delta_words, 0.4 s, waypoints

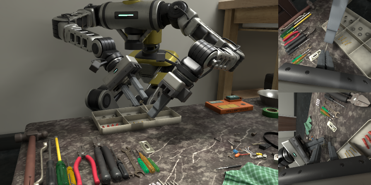R 1 213 684, 54 66 -52, -68 71 19, 23. L 41 244 653, -61 79 -2, 41 34 85, 2. Camera 739, 0 27 96, 100 0 0

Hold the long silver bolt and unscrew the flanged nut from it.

R right 0 tipaway 30 cw 37 tipright 29 L right 0 tipaway 0 close 2
